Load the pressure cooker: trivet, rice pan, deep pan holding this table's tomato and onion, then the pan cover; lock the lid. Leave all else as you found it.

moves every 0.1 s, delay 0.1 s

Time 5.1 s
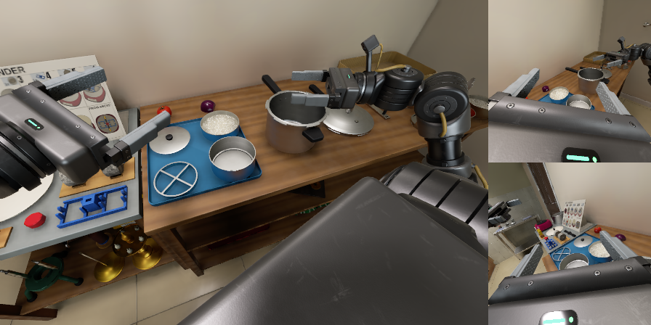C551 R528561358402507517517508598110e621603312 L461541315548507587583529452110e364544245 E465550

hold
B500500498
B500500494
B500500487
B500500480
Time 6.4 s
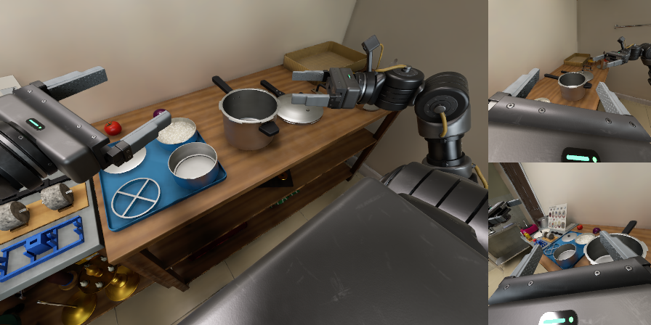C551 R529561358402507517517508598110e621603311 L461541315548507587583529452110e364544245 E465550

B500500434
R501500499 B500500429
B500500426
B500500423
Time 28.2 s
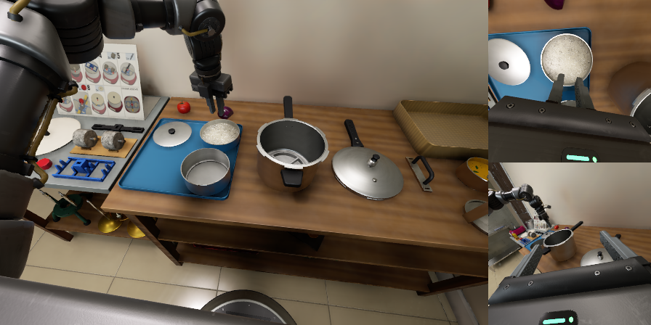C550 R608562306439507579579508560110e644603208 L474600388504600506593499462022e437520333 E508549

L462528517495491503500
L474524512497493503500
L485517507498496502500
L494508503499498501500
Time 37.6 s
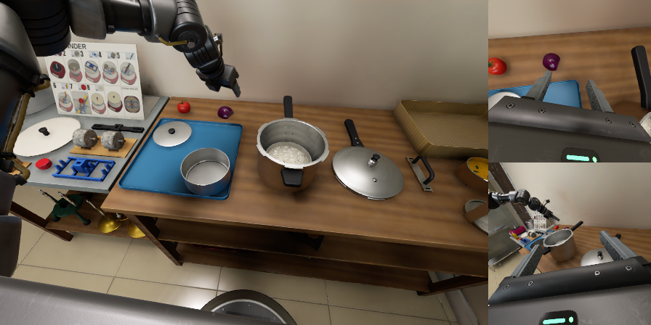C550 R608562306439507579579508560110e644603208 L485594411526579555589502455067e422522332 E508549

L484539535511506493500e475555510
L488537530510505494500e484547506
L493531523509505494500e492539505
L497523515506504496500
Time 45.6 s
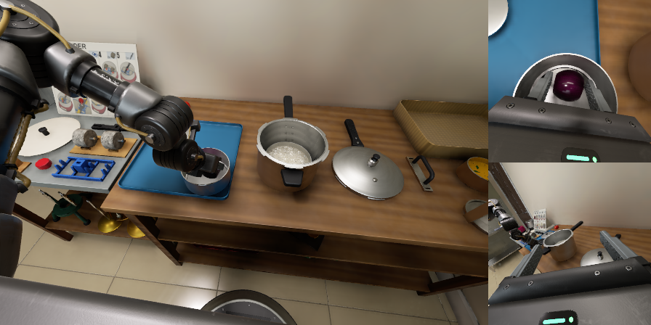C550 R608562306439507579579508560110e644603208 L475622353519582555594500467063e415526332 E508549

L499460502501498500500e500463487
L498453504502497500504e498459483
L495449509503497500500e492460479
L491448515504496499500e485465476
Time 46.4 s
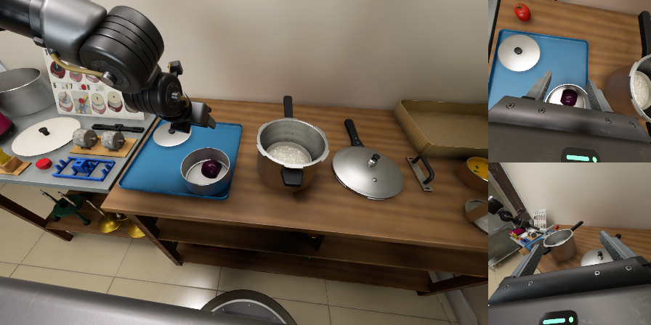C550 R608562306439507579579508560110e644603208 L468585365514577563597501477067e403503317 E508549

L473489549505495500500e480511498
L473498550505496499500e484516502
L472506551505495499500e488521506
L473512551505495499500e491523508
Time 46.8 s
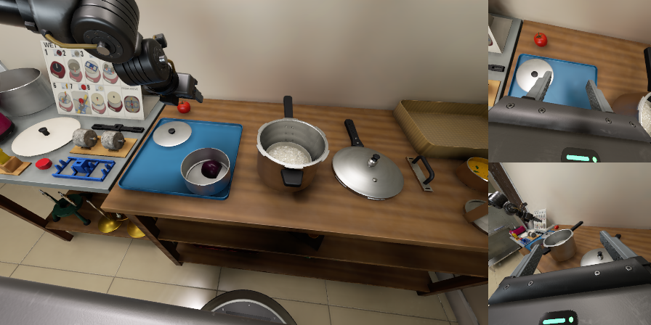C550 R608562306439507579579508560110e644603208 L457581386510572568599502483067e396509317 E508549

L474518549505495499500
L475522547505496500500
L476526547505495500500
L477530546505495499500e500538515
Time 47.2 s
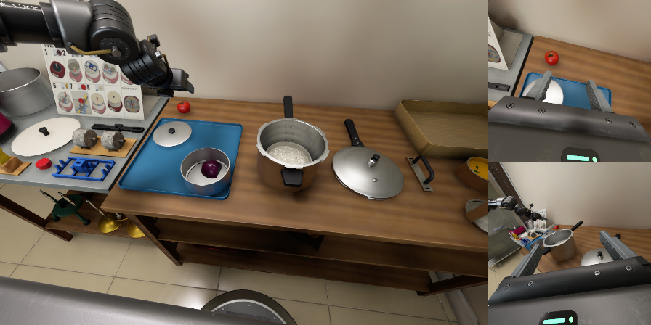C550 R608562306439507579579508560110e644603208 L446588406506568573600502490067e395520322 E508549

L480533543505495499500e502539514
L481537540505495499500
L486537535505496499500
L490536529504497500500
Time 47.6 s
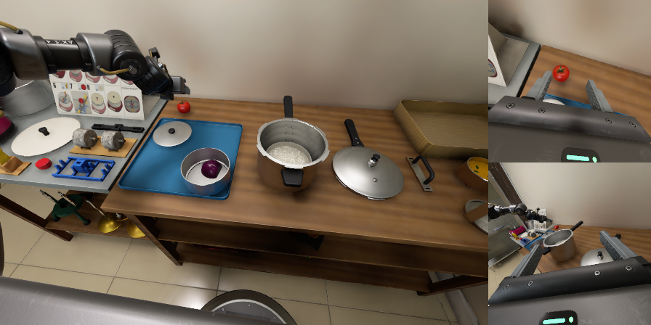C550 R608562306439507579579508560110e644603208 L437602424501563578600501498067e398536328 E508549

L495527520503498500500
L498518511502498499500
L500509504
hold
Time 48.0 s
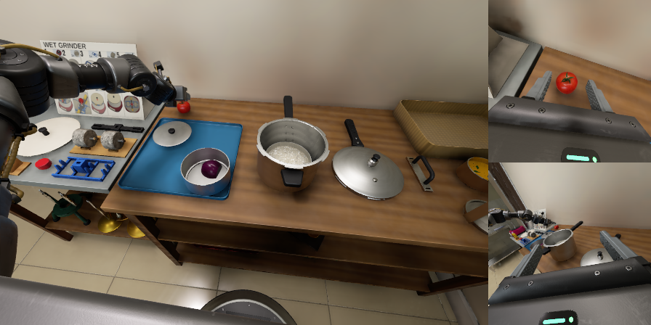C550 R608562306439507579579508560110e644603208 L435612432499560580600500501067e401543331 E508549

hold
hold
hold
L500505501
L500511503
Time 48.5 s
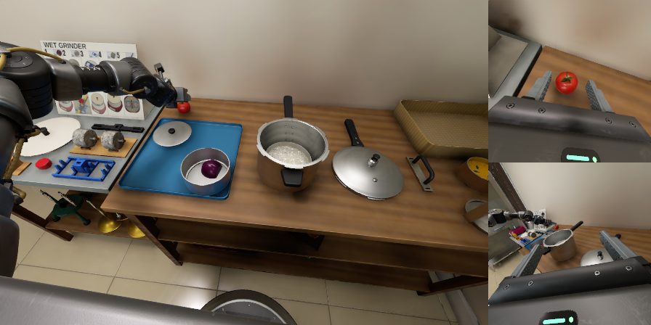C550 R608562306439507579579508560110e644603208 L435612432499560580600500501067e401543331 E508549

L501519507
L501525509
L500526509
L499521508e506521503
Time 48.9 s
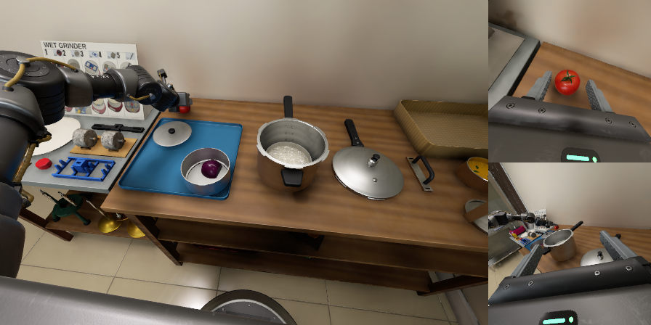C550 R608562306439507579579508560110e644603208 L435622435499560580600500501067e405550333 E508549

L500514505e503518501
L500508502e503508501
L500503501e501502501
hold
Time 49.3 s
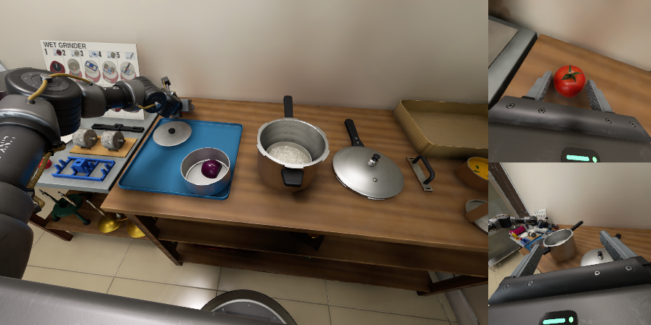C550 R608562306439507579579508560110e645603208 L435626437499560580600500501067e406555333 E508549

hold
L500499501501500500497
L500500500500500500496
hold
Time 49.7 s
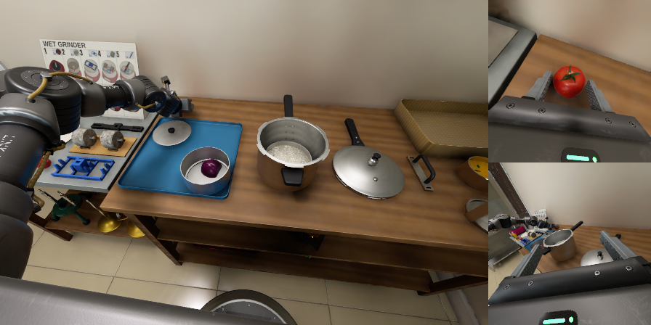C550 R608561306439507579579508560110e645602209 L435626437499560580600500501067e406554333 E508549

L500499500500500500497
hold
L500500500500500500497
hold
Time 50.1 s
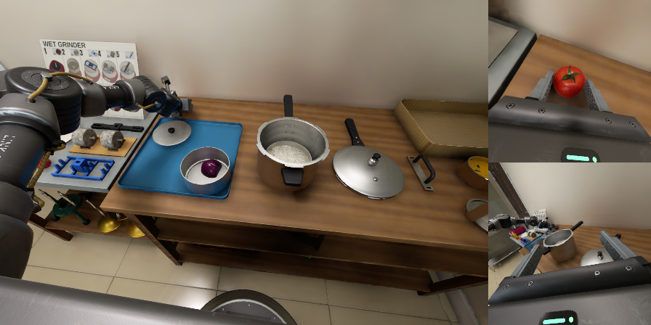C550 R608561306439507579579508560110e645602209 L435626437499560580600500501057e406554333 E508549

L500500500500500500497
hold
hold
L500499500500500500497
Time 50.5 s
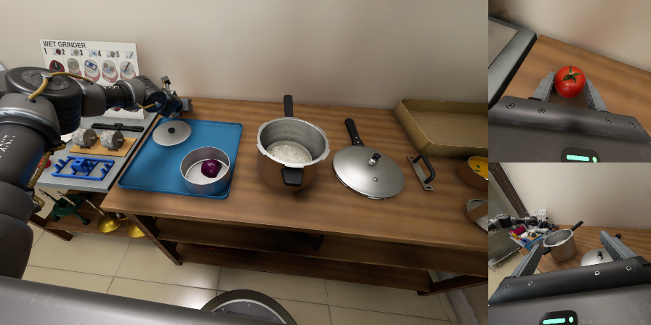C550 R608561306439507579579508560110e645602209 L435626437499560580600500501055e406554333 E508549

L500496500
L500490500
L500482499
L500478499
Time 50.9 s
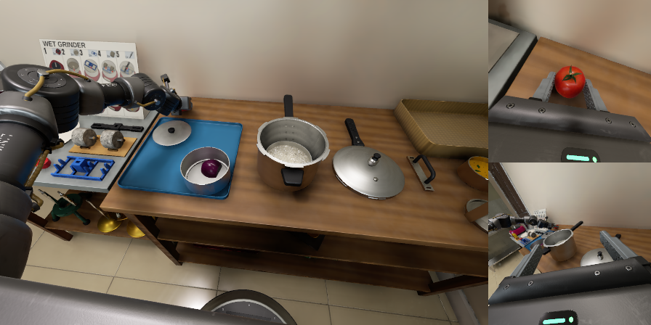C550 R608561306439507579579508560110e645602208 L435622437499560580600500501053e405552333 E508549

L500480500
L500487500
L499493500
L499497500
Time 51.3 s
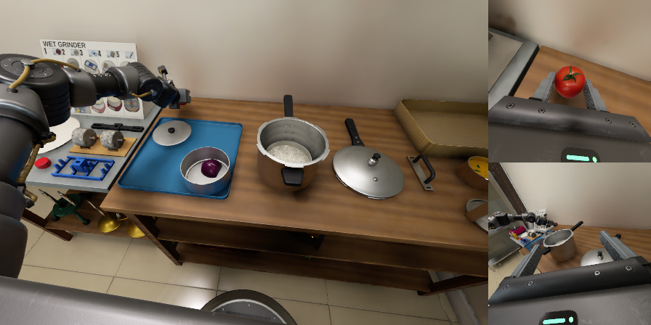C550 R608561306439507579579508560110e645602208 L435616437499560580600500501053e404548332 E508549

hold
hold
L502498495499500500500
L504496489498501501500
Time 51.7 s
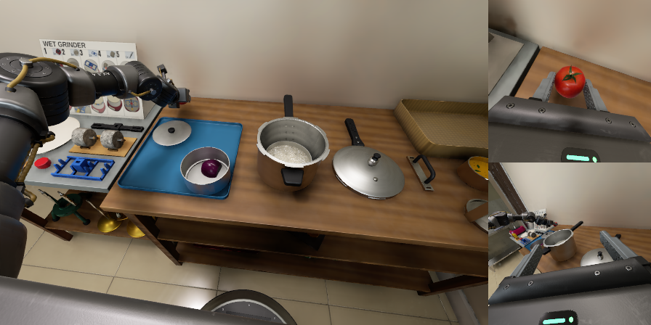C550 R608561306439507579579508560110e645602208 L435615436499560580600500501053e404548332 E508549

L508492478495502501500
L511490467493504501500
L516489457491505502500
L518489449489505502500
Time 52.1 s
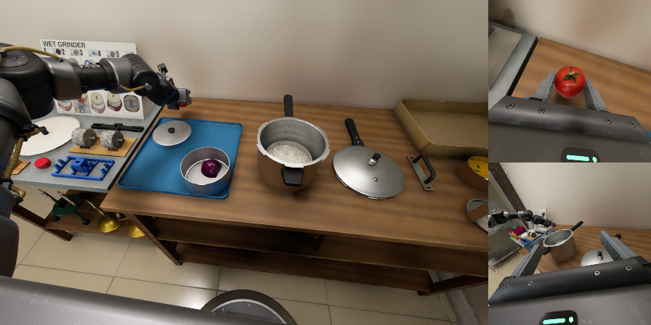C550 R608561306439507579579508560110e645602209 L440612423502567574600502496053e399541330 E508549

L520489445487505502500e492473492
L520491444487505502500e496475494
L520492443488506502500e499478495
L519494443487506502500e500480495
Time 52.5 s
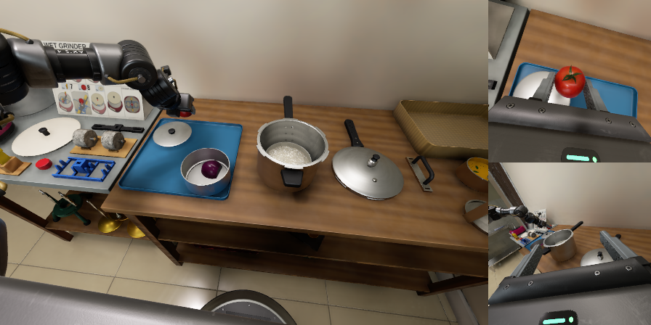C550 R608562306439507579579508560110e644603208 L448609400505579561599503488053e396532327 E508549

L519494443487505502500
L520495442487505503500
L520496442487506503500
L520496442487506502500e511484499
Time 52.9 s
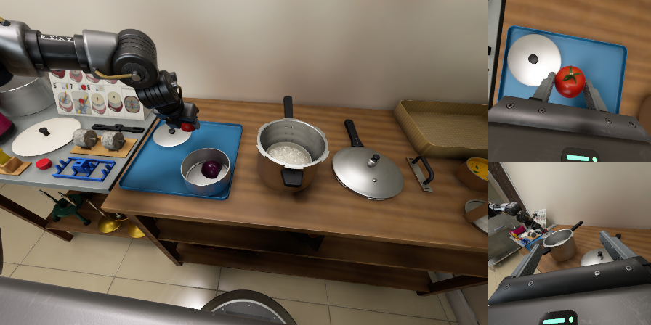C550 R608562306439507579579508560110e644603208 L456607376506589546598504479053e398525325 E508549

L520498441487506502500e512483499
L519500441487505502500e516486501
L519504443487505502500e517491503
L518509448488505502500e518497506
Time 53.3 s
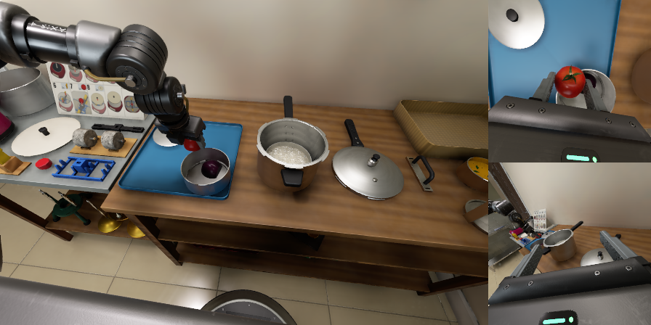C550 R608562306439507579579508560110e644603208 L465607349506596527595502470053e403519326 E508549

L514518457490505502500e517504508
L510525467492504501500
L506529480494502501500
L503529491
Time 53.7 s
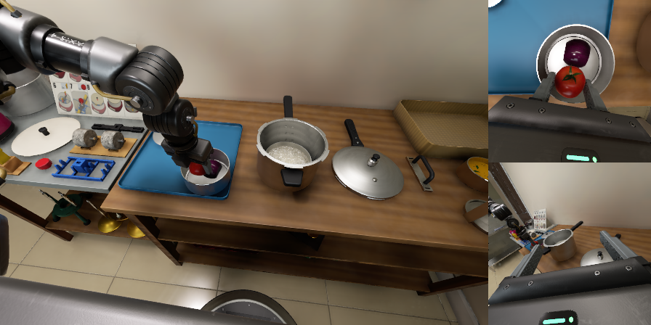C550 R608562306439507579579508560110e644603208 L469616338505598518594501466053e410523330 E508549

L501524497
L501517499
L500510499
L500505500500500500509
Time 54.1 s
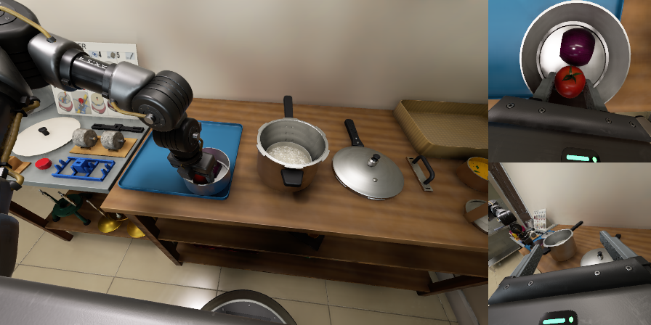C550 R608562306439507579579508560110e644603208 L469623337505598517594501466054e411529332 E508549

hold
hold
hold
hold
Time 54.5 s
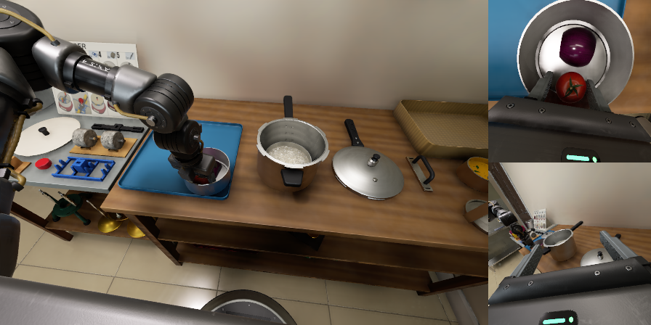C550 R608562306439507579579508560110e644603208 L469624337505598517594501466062e411530332 E508549

hold
hold
L500496500
L500490500
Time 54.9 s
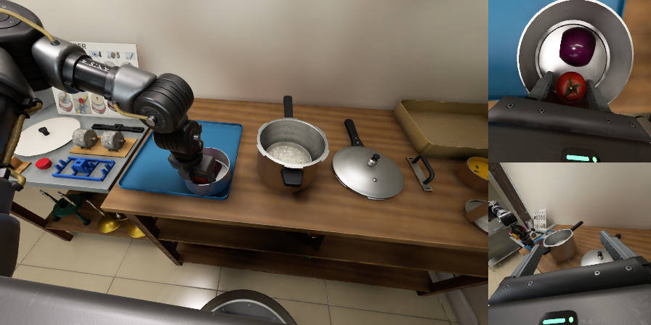C550 R608562306439507579579508560110e644603208 L469623337505598517594501466062e411529332 E508549

L500480500
L499470500500500500460
L498460501500500500460e492468487
L496453503500500500460e489464483
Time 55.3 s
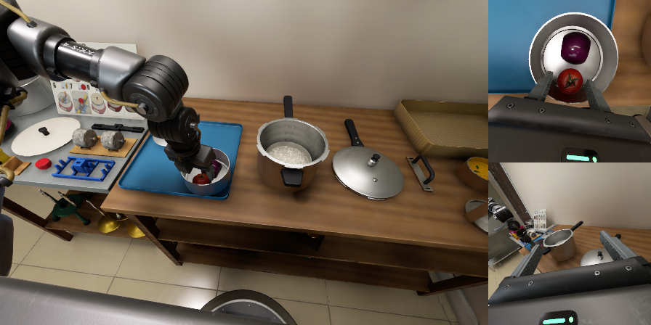C550 R608562306439507579579508560110e644603208 L469609338506598517594501466050e409521328 E508549

L491451508500500500463e484468480
L485457514e481471478
L478476520499499500500e481480481
L475497523e482496490
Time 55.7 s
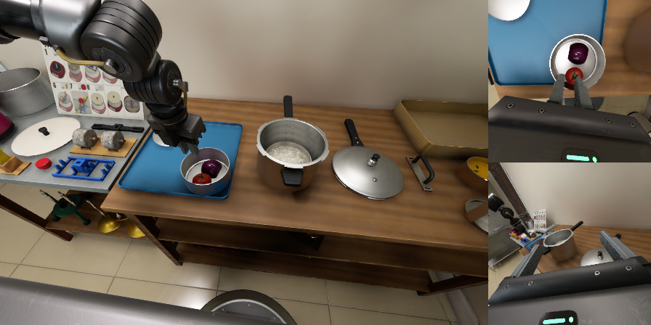C550 R608562306439507579579508560110e644603209 L463595343506598517594500466020e402508320 E508549

L477517521500499500500
L483529516
L490528509
L496519504
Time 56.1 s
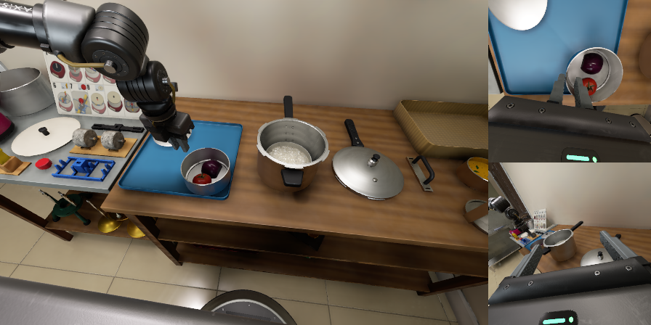C550 R608562306439507579579508560110e645603208 L456604350506598516594500467020e397515321 E508549

L499509501
hold
hold
L500504499
L500508499
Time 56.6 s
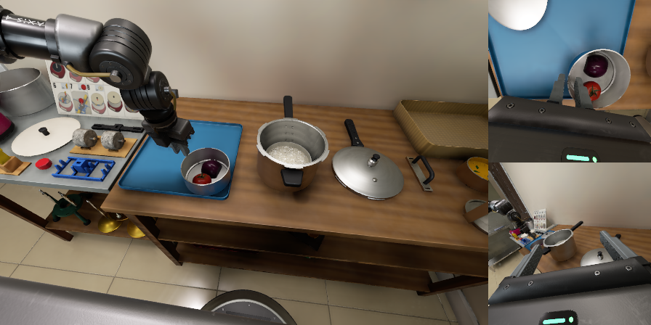C550 R608562306439507579579508560110e644603208 L455607350506598517594500467020e397518322 E508549

L500514500
L500519500
L500521500
L500518500
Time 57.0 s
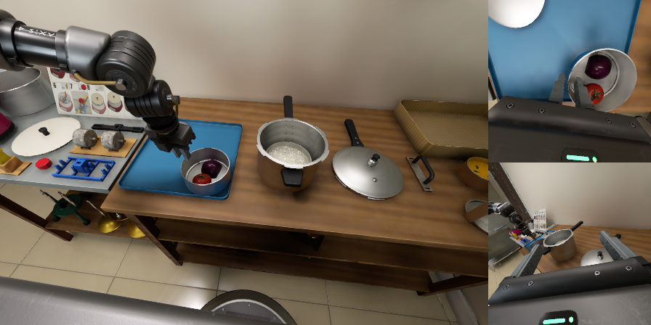C550 R608562306439507579579508560110e644603208 L455613350505598517594500467020e397522324 E508549

L500512500
L500507499500500500480
L500504500e502499501
hold
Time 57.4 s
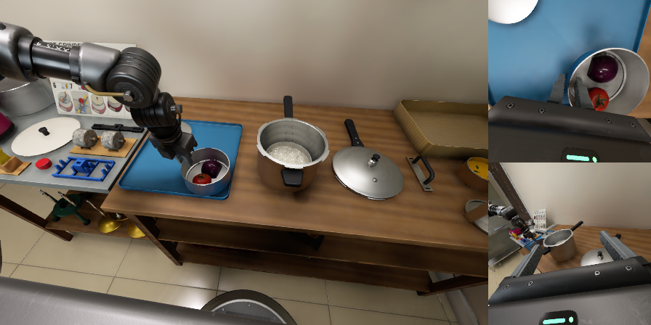C550 R608562306439507579579508560110e644603208 L455618350505598517594500467017e398525325 E508549

hold
hold
hold
hold
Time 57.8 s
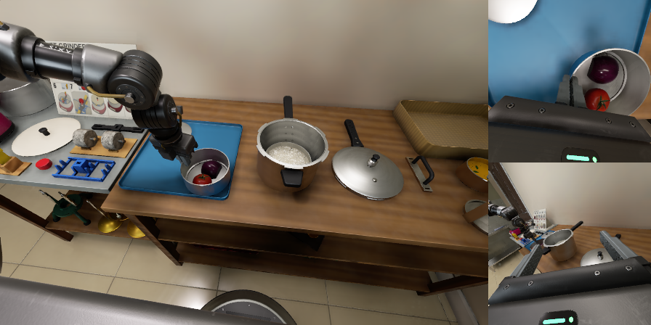C550 R608562306439507579579508560110e644603208 L455619350505598517594501467004e398524325 E508549

L500496500
L500490499
L501481499
L501477499
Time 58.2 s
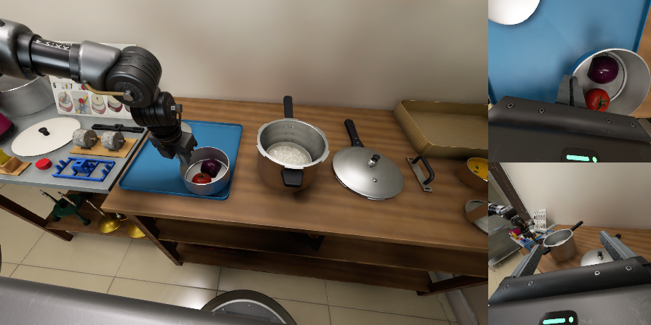C550 R608562306439507579579508560110e644603208 L455614350505598517594501467004e398522324 E508549

L500478500
L500485500
L501492500
hold
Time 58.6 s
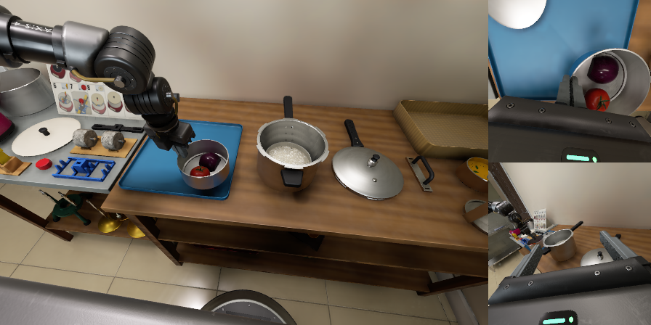C550 R608562306439507579579508560110e644603208 L455609350505598517594501467004e398518323 E508549

hold
hold
L500491500
L502481500
L506467501
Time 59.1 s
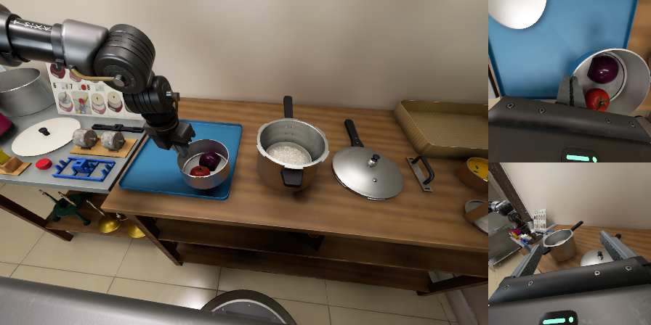C550 R608562306439507579579508560110e644603208 L456606350505598517594501467004e398516321 E508549

L512456501500500499500e508472489
L520450502e516468489
L528451503500501499500e524470492
L537458505
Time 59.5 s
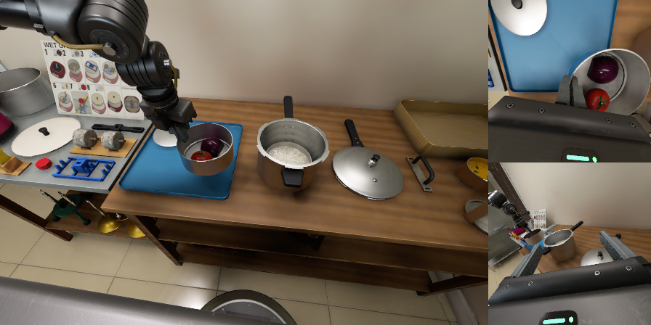C550 R608562306439507579579508560110e644603208 L462589351505598517594501467004e404504318 E508549

L543465507500501499500e543474497
L549474508e551475497
L553481509e554483500
L554490509500501499500
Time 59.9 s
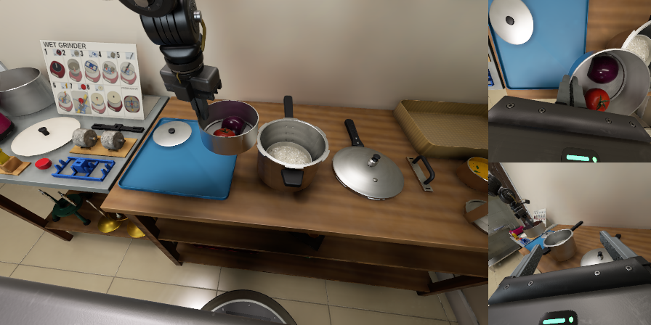C550 R608562306439507579579508560110e644603208 L481575354505598517594501466004e424494317 E508549

L555497509
L555506509500501499500
L554513508
L548523507
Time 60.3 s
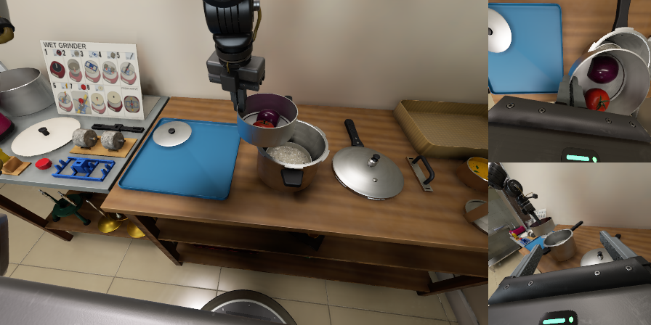C550 R608562306439507579579508560110e644603208 L504576358505599516594501465004e447497320 E508549

L538532506500501499500
L523538505
L512541503500501499500
L504540501
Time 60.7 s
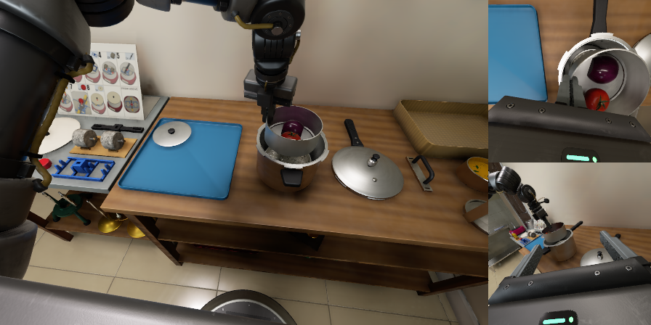C550 R608562306439507579579508560110e644603208 L518590360505598516593501464004e459508324 E508549

L500536500
L499529500
L499521500
L499512499
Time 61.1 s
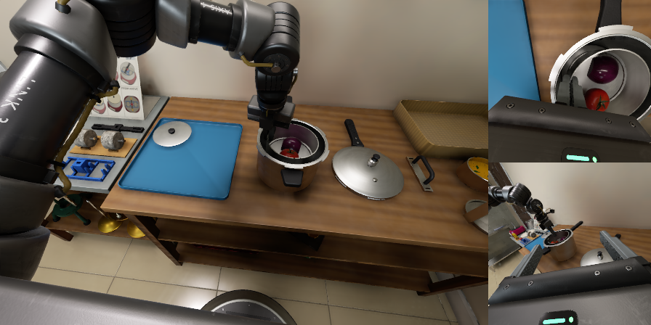C550 R608562306439507579579508560110e644603208 L519604361505598517593501463004e460516328 E508549

L499506499
hold
hold
hold
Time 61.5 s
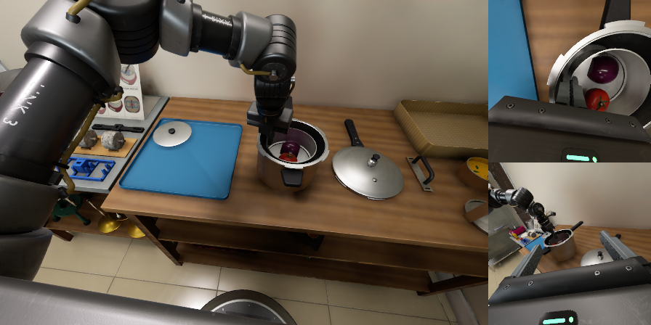C550 R608562306439507579579508560110e644603208 L519606361506598516593501463004e460517329 E508549

L500503499500500500510
L500503499500500500507
hold
hold
L498498500
